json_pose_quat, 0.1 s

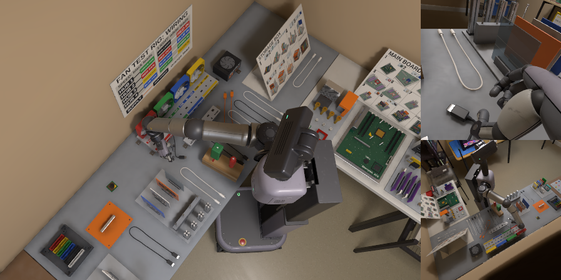R 446 -223 855, -56 3 -83, 5 100 0, 13, tips 14 21 90, 14 57 91, 5 37 62, -8 34 56. Base. Camera 375 323 2443, -6 -36 -93, -100 5 5
{"arm": {"position": [0.446, -0.223, 0.855], "rotation": [0.291, -0.022, -0.956, -0.007], "gripper": 0.013, "thumb": [0.014, 0.021, 0.090], "index": [0.014, 0.057, 0.091], "middle": [0.005, 0.037, 0.062], "ring": [-0.008, 0.034, 0.056]}, "base": [0.000, 0.000, 0.000]}

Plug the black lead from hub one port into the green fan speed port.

{"arm": {"position": [0.444, -0.224, 0.851], "rotation": [0.291, -0.023, -0.957, -0.007], "thumb": [0.014, 0.022, 0.090], "middle": [0.005, 0.037, 0.063]}}
